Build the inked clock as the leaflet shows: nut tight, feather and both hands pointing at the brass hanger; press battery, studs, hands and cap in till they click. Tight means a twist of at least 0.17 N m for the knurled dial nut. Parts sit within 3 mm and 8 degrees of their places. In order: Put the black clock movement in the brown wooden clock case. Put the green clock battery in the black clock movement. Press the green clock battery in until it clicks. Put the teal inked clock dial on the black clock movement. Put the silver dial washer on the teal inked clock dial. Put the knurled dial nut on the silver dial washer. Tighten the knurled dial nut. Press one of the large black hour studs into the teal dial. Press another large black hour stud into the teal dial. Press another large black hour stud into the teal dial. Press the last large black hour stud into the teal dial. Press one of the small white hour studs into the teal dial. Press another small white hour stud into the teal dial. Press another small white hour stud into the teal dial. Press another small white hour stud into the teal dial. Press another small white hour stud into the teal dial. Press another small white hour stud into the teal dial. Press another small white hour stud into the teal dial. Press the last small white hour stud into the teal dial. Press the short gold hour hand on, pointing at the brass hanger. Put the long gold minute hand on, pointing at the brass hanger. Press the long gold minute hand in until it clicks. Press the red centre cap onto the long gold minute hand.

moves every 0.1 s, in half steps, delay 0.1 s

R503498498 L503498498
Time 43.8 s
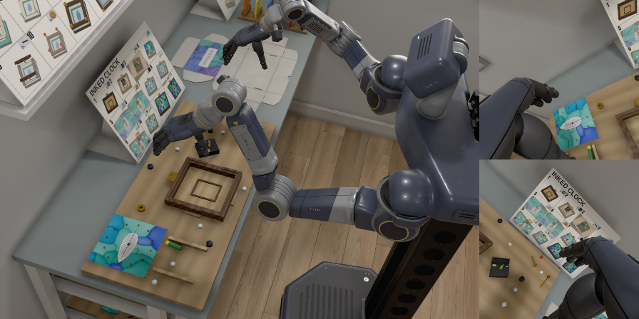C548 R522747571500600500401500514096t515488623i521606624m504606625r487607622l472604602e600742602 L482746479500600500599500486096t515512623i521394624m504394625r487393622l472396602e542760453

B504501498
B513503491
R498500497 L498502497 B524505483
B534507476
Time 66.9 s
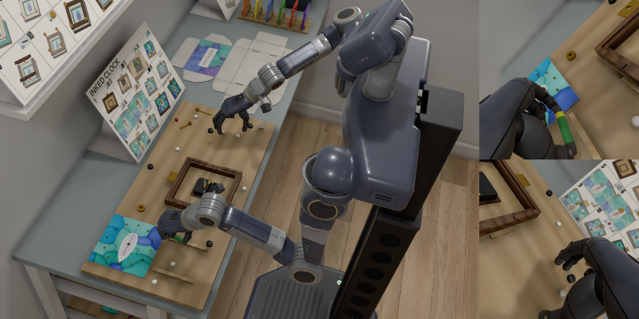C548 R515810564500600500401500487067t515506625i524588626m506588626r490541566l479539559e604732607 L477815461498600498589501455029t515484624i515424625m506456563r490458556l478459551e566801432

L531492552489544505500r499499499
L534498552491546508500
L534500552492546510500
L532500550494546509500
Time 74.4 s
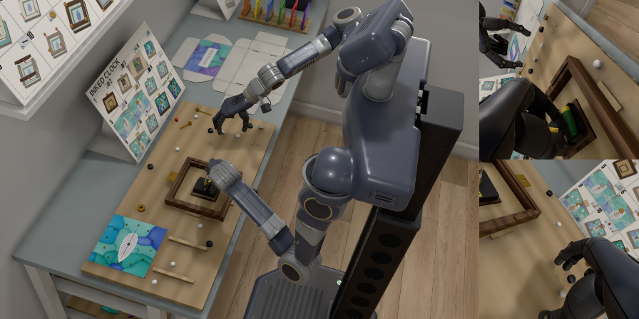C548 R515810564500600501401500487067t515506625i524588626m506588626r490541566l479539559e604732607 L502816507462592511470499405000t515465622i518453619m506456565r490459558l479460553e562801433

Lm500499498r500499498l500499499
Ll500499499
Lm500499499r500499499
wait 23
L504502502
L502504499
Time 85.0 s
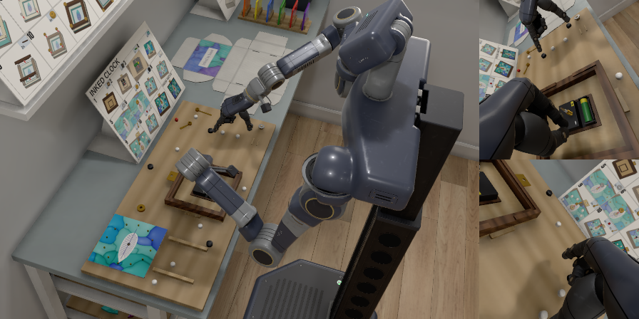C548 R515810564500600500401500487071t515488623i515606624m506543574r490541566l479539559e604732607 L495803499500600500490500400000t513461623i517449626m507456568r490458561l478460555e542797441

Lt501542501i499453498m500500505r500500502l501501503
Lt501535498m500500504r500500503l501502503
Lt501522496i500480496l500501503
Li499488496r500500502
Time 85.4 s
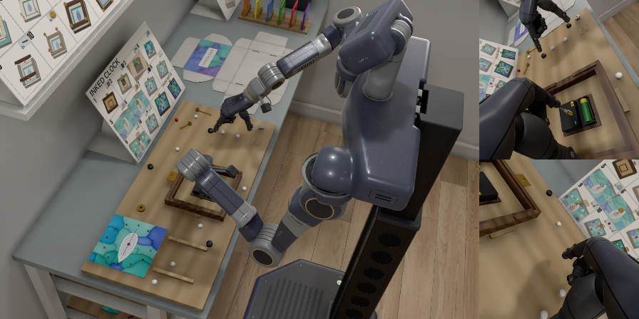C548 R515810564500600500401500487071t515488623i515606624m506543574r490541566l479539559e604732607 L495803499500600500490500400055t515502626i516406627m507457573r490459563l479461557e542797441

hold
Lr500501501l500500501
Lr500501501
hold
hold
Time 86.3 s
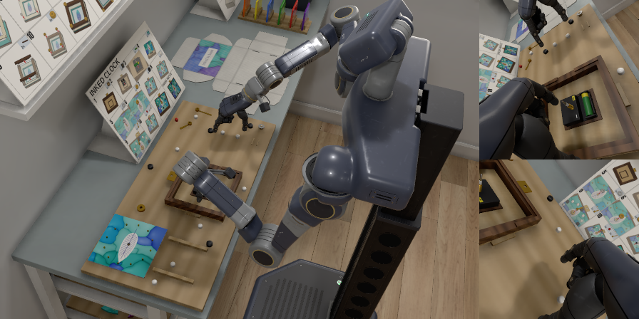C548 R513808561500600500401500485052t515502624i515596626m506543574r490541566l479539559e601731607 L492804496500600500493500400051t515499624i515408626m507456574r490460566l479461559e542797441

R443496421500484500500t501511485i500489488e404520491 L454512451501490502500t501489486i500511484
R438498417500482500500t501510488i501489484e393514482 L447512444501486502500t501490485i501510484
R437498412501482502500t501513493i501490489e391514473 L445512441500484500500t501489489i501510491
R439498411501484502500t501512497i501490494e397512467 L445512441500486500500t501489495i502510497
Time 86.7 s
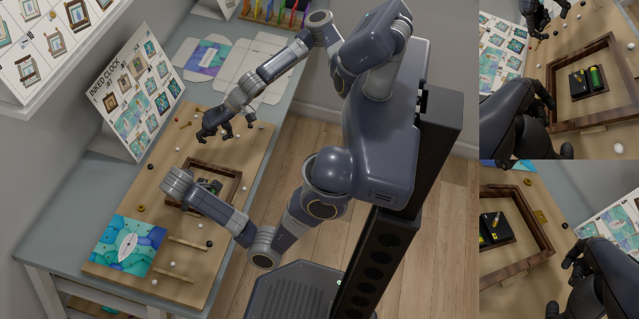C548 R499807544500600500404500473029t516517608i516579611m506543574r490541566l479539559e581735605 L481807485500600501502501400030t516485609i516423609m507456574r490460566l479461559e540796439

R440498413500484500500t501512499i501490499e401510459 L445514441500486500500t501490498i502512500
R438498414500484500500t501507500i502488500e405508451 L442514441498484501500t501491500i501510501
R438498414499482503500i501495500e411504445 L442514441498484501500i500505500
R438498414499482503500t500502500i500495500e416504439 L445512441501486502500t500496500i500502500
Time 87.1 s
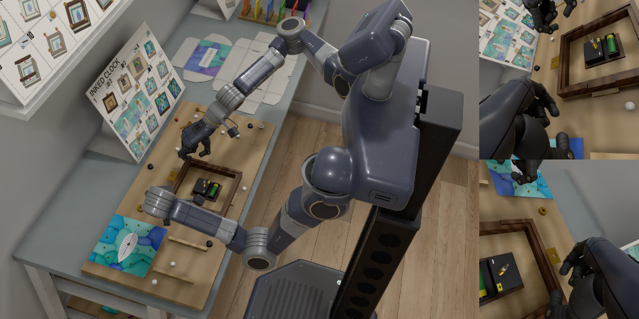C548 R485807524501600501408501461009t517530607i518565608m506543574r490541566l479539559e559737596 L468810472500600500514500401011t517472607i518436608m507456574r490460566l479461559e535794437

R438498414500484500500t499495499i500497499e423506434 L445512441501486502500t499504499i500502499
R438498414498484501500t500497500i500498500e429506430 L443512442498486501500t500500498i501506497m500500498r500500498l500500499
R438498414499482503500t500499499i500498499e436506425 L443514442498484501500t500499500i500501500m499500500r500500501l501500500
R436498415499482503500t501506498i501494497m500500498r500500498l500500499e441510419 L446512443498484501500t501496499i501503499m500500499r500500499l500500499
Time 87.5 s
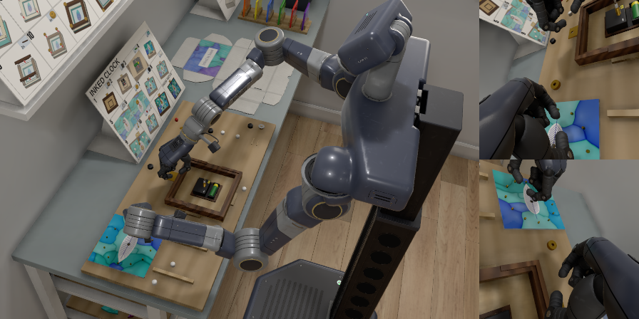C548 R471807505500600500414501449010t517528607i518563608m506543574r490541566l479539559e542737581 L455813459500600501524500403008t517472605i518440606m507457573r490460565l478461559e529791434

R439498416498484501500t500502500i500499500m500501500r500499500l500500501e448512414 L447512444498486501500t500498501i499497502m500500502r500500501l500500501
R440498417499484503500t501504499i501497499m500500499r500500499l500500499e452514407 L450512449501486502500
R439500418501484502500t500500501i499503501m500500502r500500501l501500501e461520398 L459508458501488502500t500500501m500500501
R442506423501484502500m500500501e469522392 L469504466498492501500i500499500
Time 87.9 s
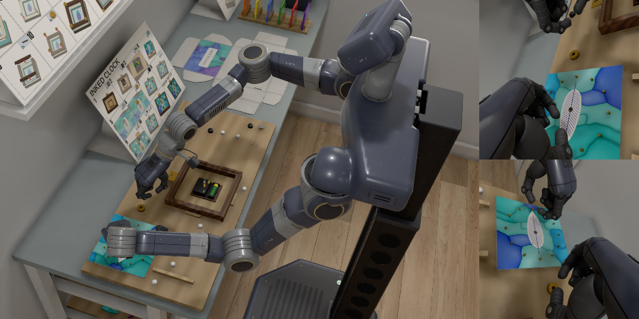C548 R456807486500600501422500438004t518532605i519560607m506543573r490540565l478539559e530739562 L443816447500600501535501406007t517469606i518438608m506457574r490460566l478461560e522787431

R456524440499488503500l500500501e481526406 L476504475498494501500
R471540462499492503500e494532424 L482504481498494501500
R487542485e501530453 L492500491
R497534499e503520476
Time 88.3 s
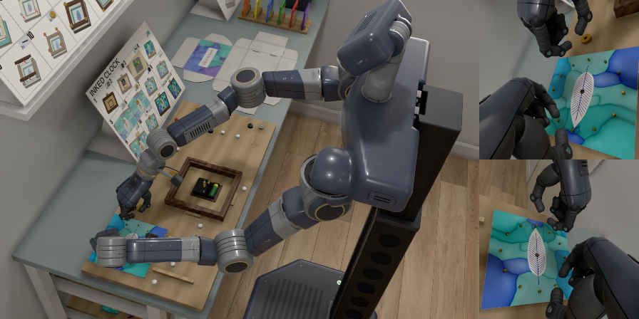C548 R447814473500600501427501431006t518532606i518563607m506543574r490540566l478539560e525745541 L437818441500600500539500408007t517469606i518437608m506457574r490460566l478461560e518784428

R502518503498500501500 L504498502
hold
R504498502
hold
hold
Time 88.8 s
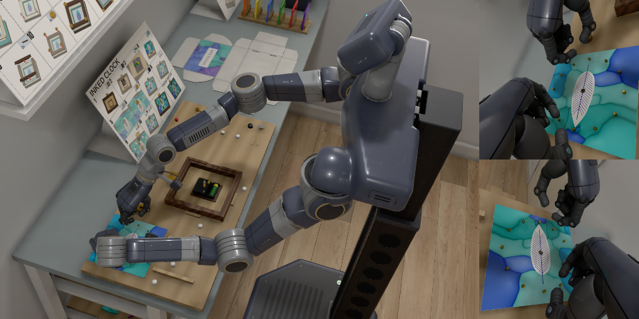C548 R447817473500600500427500431006t518531606i518563607m506543574r490540566l478539560e525748538 L438818441500600500539500408007t517469606i518437608m506457574r490460566l478461560e518784428

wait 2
R505498504 L503496505
hold
L504498502
hold
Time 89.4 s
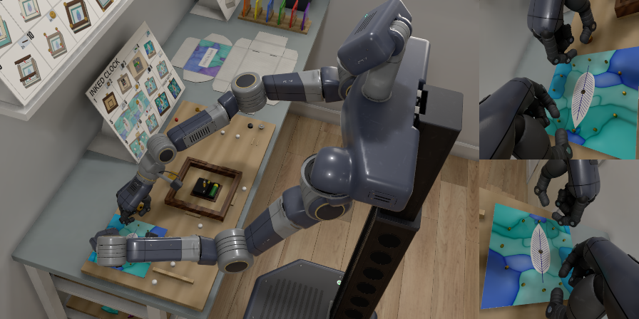C548 R447817474500600500427500431006t518531606i518563607m506543574r490540566l478539560e526748539 L438817441500600500539500408007t517469606i518437608m506457574r490460566l478461560e518784428

hold
R504514502 L503516501
R504532502 L503532501
R506538501 L503538501
R503536501 L501534502
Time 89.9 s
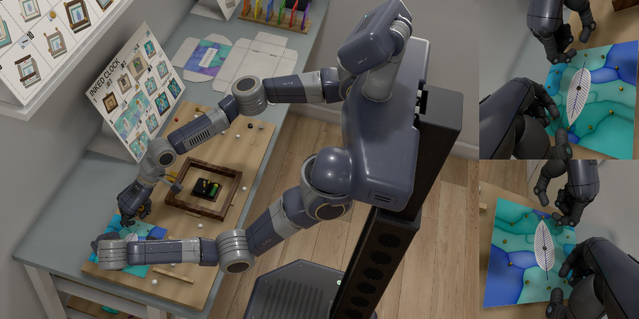C548 R448822474500600500427500431006t518531606i518563607m506543574r490540566l478539560e526750538 L438822441500600500539500408007t517469606i518437608m506457574r490460566l478461560e519784428

R503526501 L501526502
R506518501 L503518501
hold
R504500502
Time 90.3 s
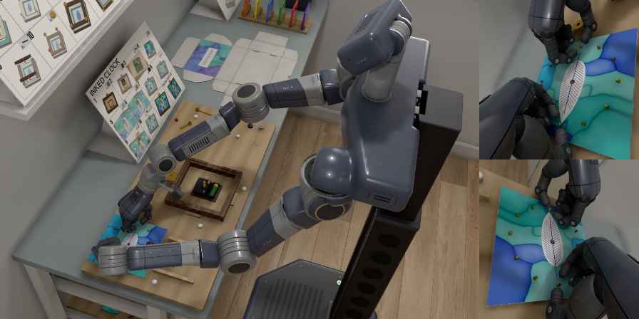C548 R448828474500600500427500431006t518531606i518563607m506543574r490540566l478539560e527753535 L438828441500600500539500408007t517469606i518437607m506457574r490460566l478461560e519785428

L504502502
Ri500500501
Rt500504500i500497501 Lt500496500i500504501
R504496502t500505500i500496501 L503498501t500495500
R504494502i501495500 L503494501i500505500
Ri501495500 Li501505500
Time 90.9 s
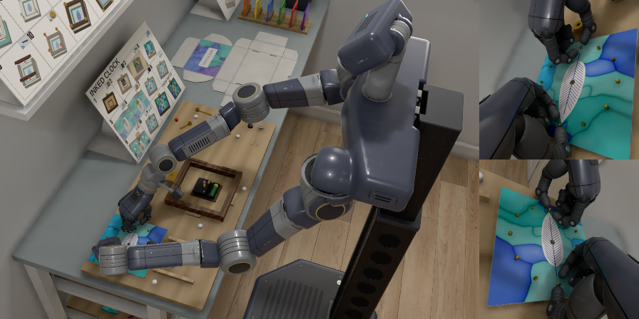C548 R448827474500600500427500431002t518534606i518560608m506543574r490540566l478539560e527753535 L438827442500600500539500408002t517466606i518440608m506457574r490460566l478461560e519785428

Rt500501500i501495500 Lt500499500i501505500
Rt500501500i500495500 Lt500499500i501505500
Rt500502500i500495500 Lt500498500i500505500
R503496501t500503500 Lt500497500
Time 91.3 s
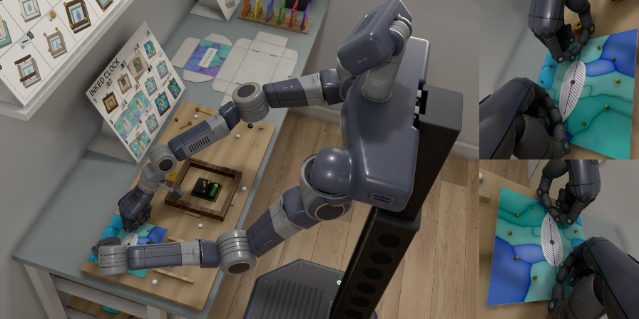C548 R448827474500600500427500431000t518537606i519554608m506543574r490540566l478539560e527753535 L438827441500600500539500408000t517463606i519446608m506457574r490460566l478461560e519785428

Rt500504500i500500499 Lt500496500i500500499
Rt500501499i501497498 Lt501498498i501503497
Rt501507496i502492495m500500498r500500498l501500498 Lt501496497i501506497m500500498r500500498l500499498
Rt502511492i503487492m500500497r500500497 Lt501495497i501507497m500500497r500500497l501500497
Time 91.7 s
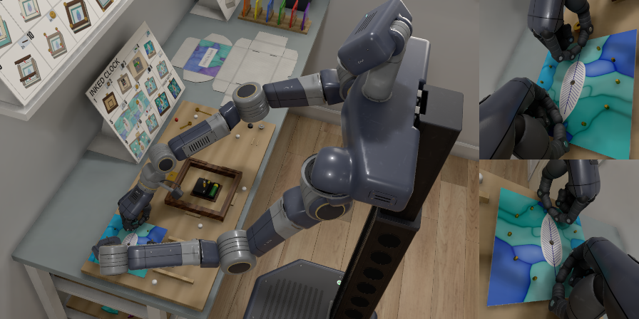C548 R447827474500600500427500431000t518538607i519553608m506543574r490540566l478539560e527753535 L438827441500600500539500408000t517462607i519447608m507457574r490460566l478461560e519785428

Rt501508495i501491495m500500497l501500497 Lt501494497i501507497m500500497l501500497
Rt500506496i500493496m500500497r500500497 Lt501493496i501507496m500500497r500500497l501499497
Rm500500497r500500497l500500497 Lm500500497r500500497l501500498
Rm500500497r500500497 Lm500500497r500500497l500500498
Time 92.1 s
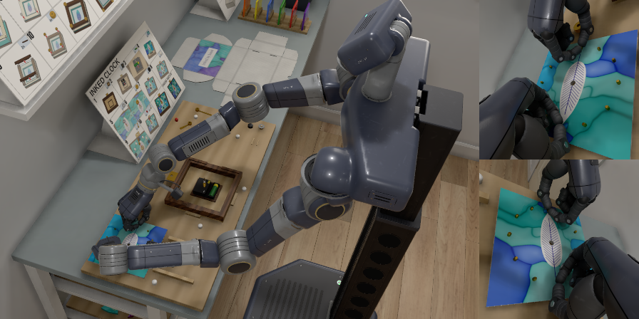C548 R447827474500600500427500431000t517538607i519553608m506543570r490540562l479539556e527753535 L438827442500600500539500408000t517463607i519448608m507457570r490460562l479460556e519785428

Rm500500497r500500497l500500498 Lm500500497r500500497l500500498
Rm500500497r500500497l500501498
Rt502508495i502492495m500500497l500501498 Lt501492496m500500497r500499497l500499498
Rt502509494i502491494m500500497r499501498l500501498 Lt501491495i502508495m500500497l500499498
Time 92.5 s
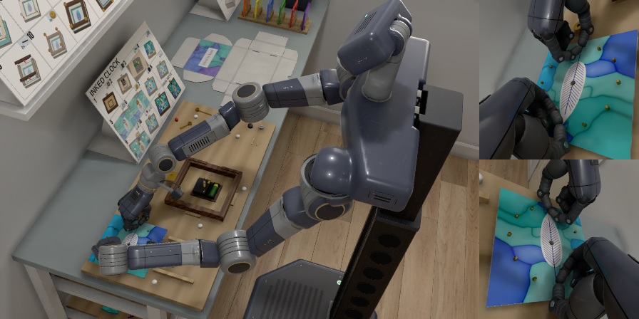C548 R447827474500600500427500431000t517538607i519553608m506544566r491540558l479540553e527753535 L438827442500600500539500408000t517463607i519448608m507456567r491460559l479460553e519785428

Rt502511493i502490493m500501498 Lt501489494i502510494
Rt500507496i500493496m500501498r500501499l500501498 Lt501493496i501506496m500499498r499499499l500499499
R504494502i500494497m500501499r500501499 L503494501l500499499
R504488502l500501499 L503488501t501492495i501507495m500499499r499499499
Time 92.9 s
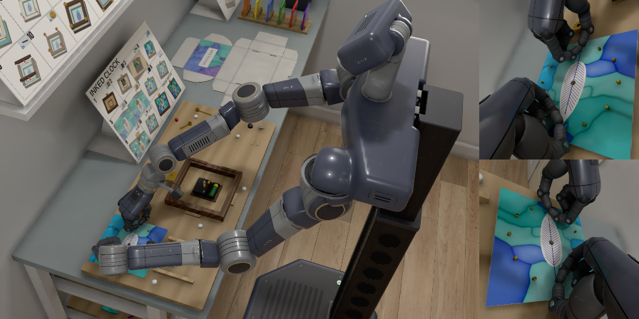C548 R447827474500600500427500431000t518538607i520553608m506544563r490541557l478541551e527753535 L438827442500600500539500408000t517463607i519448608m507456563r490459557l478459551e519785428

R504476502i501493496r500502499 L503476501t501491495i502509495r500498499
R504464502 L503464501t501490494i502510494
R504454502 L503454501t501491495i502509495
R504446502e493468517 L501446502t501489494i502510494
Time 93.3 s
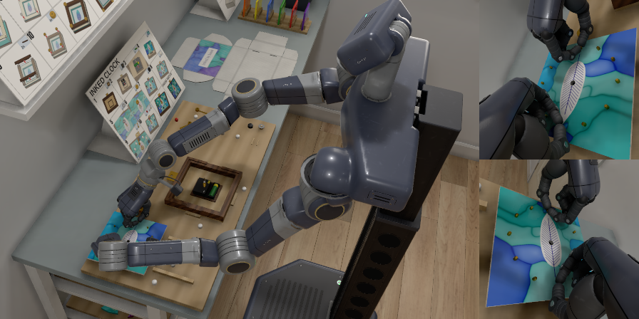C548 R447822474500600500427500431000t518538607i519553609m506545563r490543556l478542551e526751537 L438822441500600500539500408000t517463607i519448609m507455563r490457556l478458551e519785428

R505440504500502500500 L502440503500502500500t501491494i502509494
R509438506500504500500 L503440505500504500500t501489493i502510493
R520450511500510500500 L507450514500510500500t502488492i503511492
R536472521500520500500 L515470529500520500500t502487491i503512491
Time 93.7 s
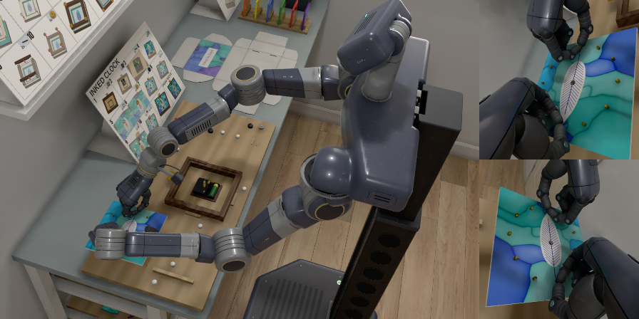C548 R448809474499600500426500433000t518538607i519553609m506545563r490543556l478542551e525744542 L438809442499600500537500407000t517463607i519448609m507455563r490457556l478458551e516782428

R552488530500528500500t501509495i501492495 L521486541500528500500t502485490i503513490
R559494532500532500500t501510494i502490494 L523494547500532500500i503513491
R560498531499534498500t502511493i503489493e510468546 L524498549502534499500
R559498529499534498500t502513492i503488492e509478535 L525498551502534499500
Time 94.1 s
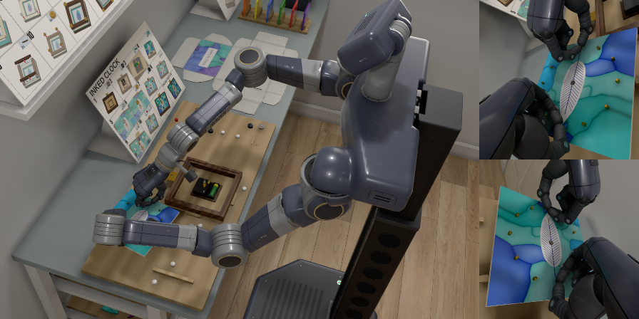C548 R459807481499600501413499451000t518538607i519553609m506545563r490543556l478542551e526737555 L442807451500600500516500401000t517462607i519448609m507455563r490457556l478458551e514781430

R558498528499534498500t502514491i503487491e510492529 L524498552500534500500
R558500528499534498500e510496525 L525498553501534502500
R558500528500534500500 L529500556500534500500
R557498526500534500500 L529498556500534500500
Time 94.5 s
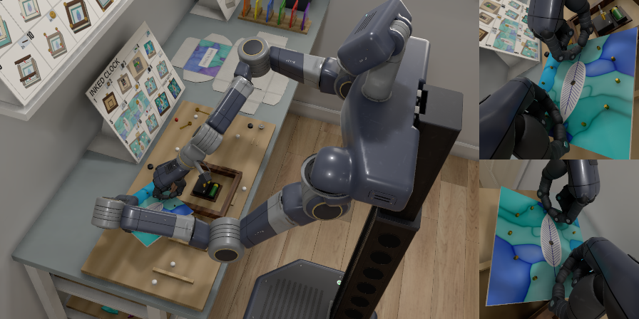C548 R471807487499600500403499475000t518538607i519553609m506545563r490543556l478542551e529734562 L447807463500600500490500400000t517462607i519448609m507455563r490457556l478458551e513780433

R556500525501534497500 L529498556500534500500
R555500523501534497500 L530498557500534500500
R554500521502534499500t502512492i503488492e501504502 L530498557501534502500
R552498522500534500500t501511493i502489493e500500500 L531498559503534501500
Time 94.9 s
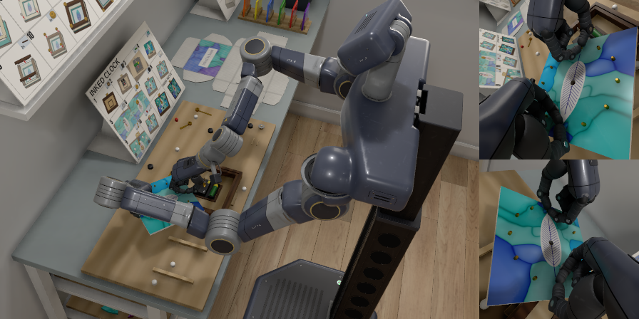C548 R483807492500600500400500501000t518538607i519553609m506545563r490543556l478542551e531736566 L453807476500600500465500406000t517462607i519448609m507455563r490457556l478458551e512778438

R551498521500534500500t502512492i503488492 L534498559502534499500
R549498522502534499500t501511493i502489493 L534498559500534500500
R548498520502534499500t501509494i501491494 L535498561500534500500
R547500519500534500500t501508495i501492495 L537498560500534500500
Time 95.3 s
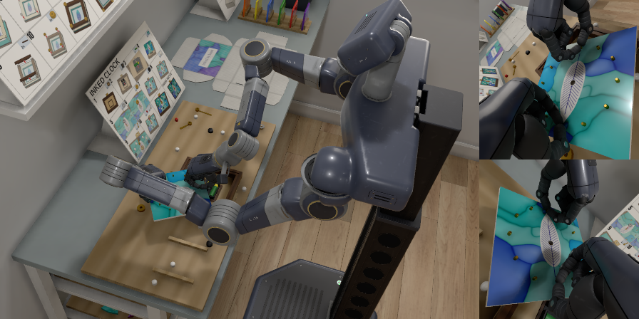C548 R493807497500600501404499527000t518538607i520553609m506545563r490543556l478542551e531737565 L460807489500600500442500419000t517462607i519448609m507455563r490457556l478458551e511776444

R546500517500534500500t501506496i499493496 L539498560500534500500
R544500518502534499500e498514490 L541498559502534499500
R541498518502532499500t502507495i502492495e499514491 L541498559502534499500
R541498518500532500500t501506496i501493496e501516494 L541498559501534502500
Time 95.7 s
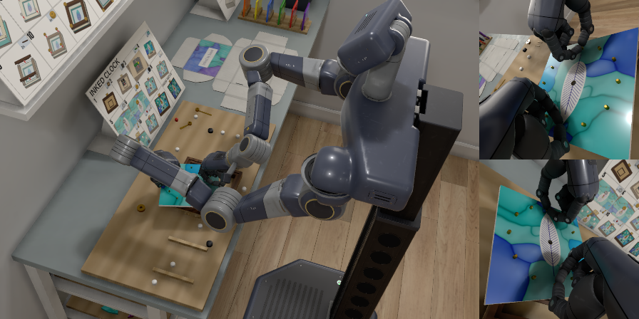C548 R503807501500600501414499551000t518538606i520553609m506545563r490543556l478542551e531741564 L469807502501600500423501437000t517462607i519448609m507455563r490457556l478458551e510772452

R537500515500532500500 L541498556501532502500
R533500516499528498500i500492495e502512492 L540498550500528500500
R527502511499522498500t501508495i501491494e498498497 L532500539500522500500
R517504507502516499500t501509494i502490493e494492492 L520502525502516499500
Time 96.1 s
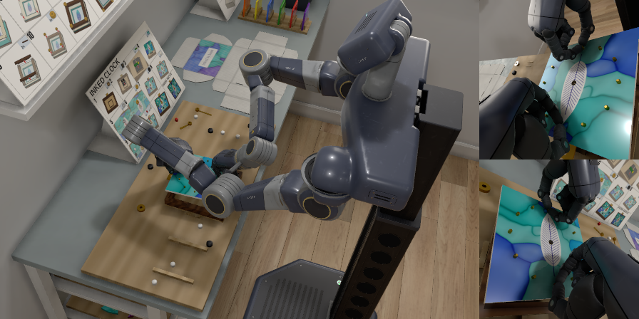C548 R510807505500600500428500569000t518538606i519553609m506545563r490543556l478542551e531745562 L477807514500600500410500456000t517462607i519448609m507455563r490457556l478458551e510769460

R509504503502508499500t502511493i503489492e495492493 L512504514502508499500
R504502499t501512492i501487491e499496498
R503500498500500500500t502513491i502486490e500498500
Rt502513492
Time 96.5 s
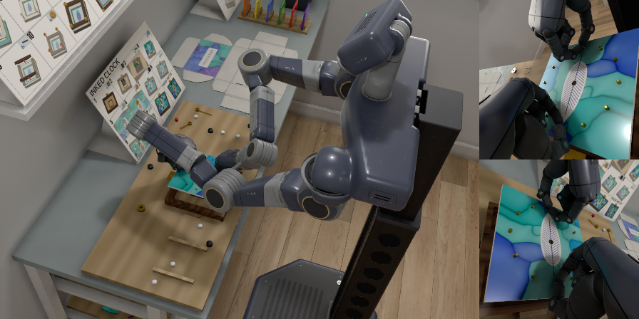C548 R512808506500600500432500573000t518539606i519553609m506545563r490543556l478542551e530743561 L479808516501600500408501461000t517462607i519448609m507455563r490457556l478458551e511767463

hold
R502500499 L502500499
R502504499 L501504497
R503510501500498500500 L501508497500498500500
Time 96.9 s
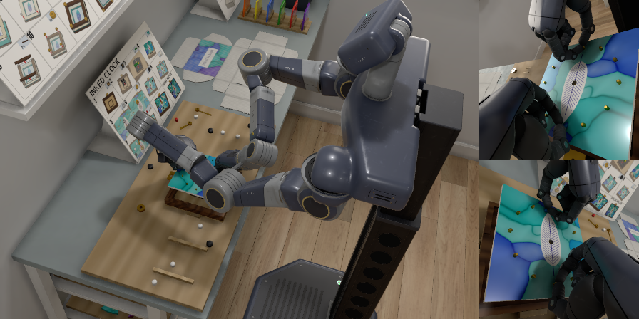C548 R512808506501600500432500573000t518539606i519553609m506545563r490543556l478542551e530743561 L479808516501600501408501461000t517462607i519448609m507455563r490457556l478458551e511767463

R503510501 L501510497
R502510499 L501510497
R502510499 L502508499
R502508499 L502508499
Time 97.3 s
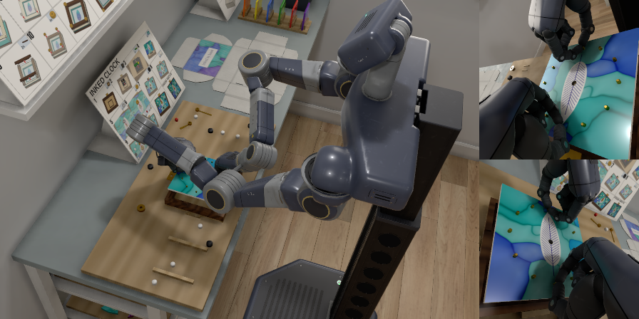C548 R511811506501600501431500573000t518539606i519553609m506545563r490543556l478542551e530745561 L479811516501600500408501460000t517462607i519448609m507455563r490457556l478458551e511767462

R502508499 L502508499
R504510499 L502510499
R504510499 L502510499
R504510499 L502508499
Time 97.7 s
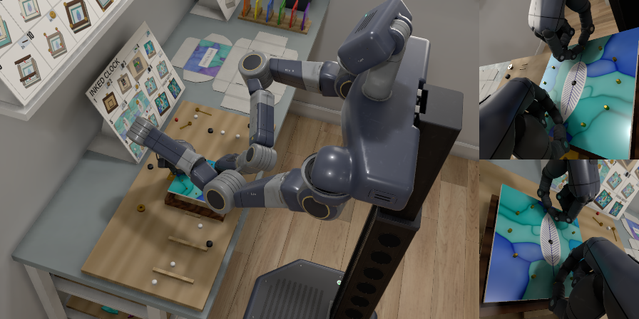C548 R511813506500600500431500573000t518539606i519553609m506545563r490543556l478542551e531746561 L479813516501600500408501461000t517462607i519448609m507455563r490457556l478458551e511767462

R503510498 L502508499
R503510498 L502510499
R503510498 L502510499
R504510499 L502508499
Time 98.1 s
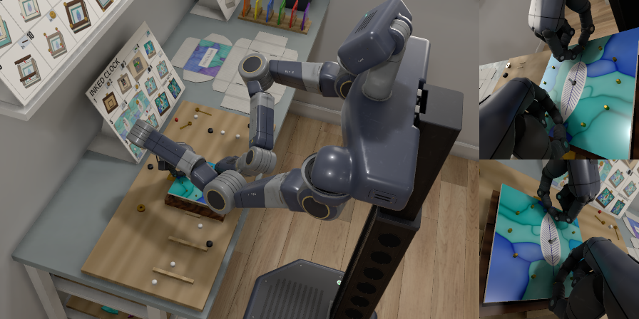C548 R511816506501600501431500573000t518539606i519553609m506545563r490543556l478542551e531747561 L479816516501600501408501461000t517462607i519448609m507455563r490457556l478458551e511768462

R504510499 L502508499
R502510499e499500498 L502510499
R502510499e498498497 L502510499
R503508498 L502508499
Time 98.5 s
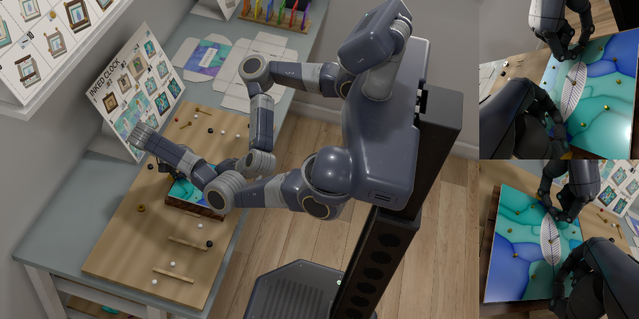C548 R511818506501600501431500573000t518539606i519553609m506545563r490543556l478542551e531748560 L479818516501600501408501460000t517462607i519448609m507455563r490457556l478458551e512768463

R503508498 L502508499
R503510498 L502508499
L502504499
L502504499
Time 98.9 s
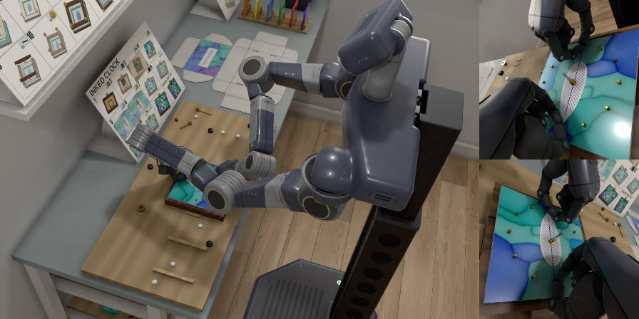C548 R512820506500600501432500573000t518539606i519553609m506545563r490543556l478542551e531749560 L479820516501600501408501461000t517462607i519448609m507455563r490457556l478458551e512768463

R502500499 L502500499
hold
R502500499
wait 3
R502502499 L499500498498498501500
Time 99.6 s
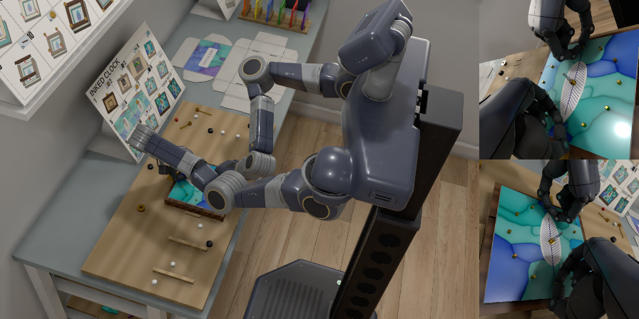C548 R511820506501600501431500573000t518539606i519553609m506545563r490543556l478542551e531749560 L479820516501600501408501461000t517463607i519448608m507455563r490457556l478458551e512768463

R499504498498498501500 L497502499
L499502498499500503500
R501504497
L499502496
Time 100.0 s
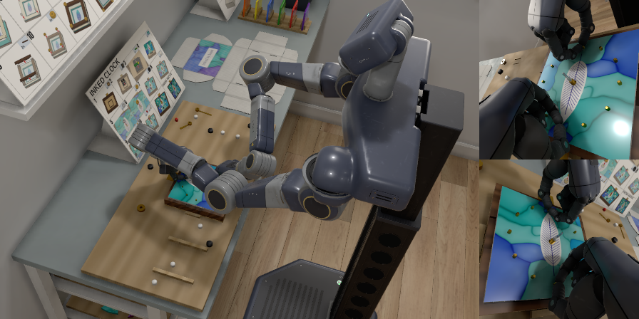C548 R511820506500600500431500572000t518539606i519553609m506545563r490543556l478542551e531749561 L479820516499600500408499460000t517462607i519448608m507455563r490457556l478458551e512768463

R502504496
L502502496
R505504497 L503502498
hold
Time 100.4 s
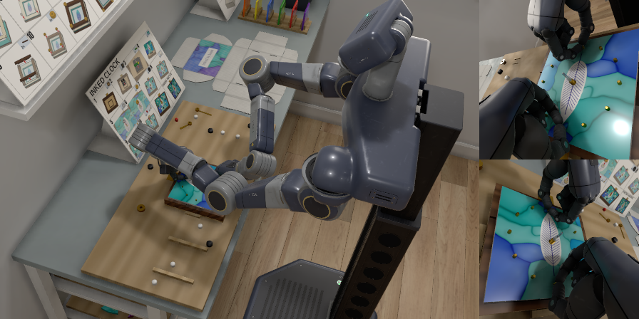C548 R511820506500600500431500572000t518539606i519553609m506545563r490543556l478542551e531749560 L479820516499600500408499460000t517462607i519448608m507455563r490457556l478458551e512769462

R504504499 L504502499
L503502501
R503504501
L501502502
R501504502
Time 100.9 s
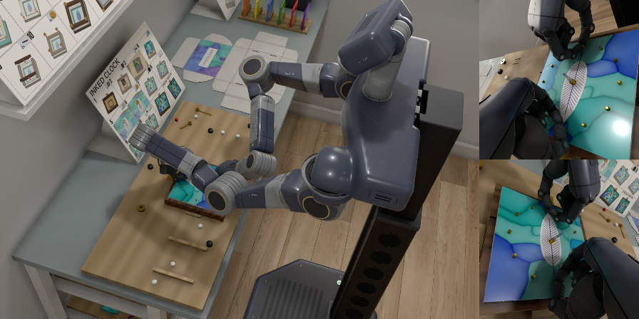C548 R511820506500600500431500572000t518539606i519553609m506545563r490543556l478542551e531749561 L479820516499600500408499460000t517463607i519448608m507455563r490457556l478458551e512769462

L498502501
R500504500
L497502499
R499504498
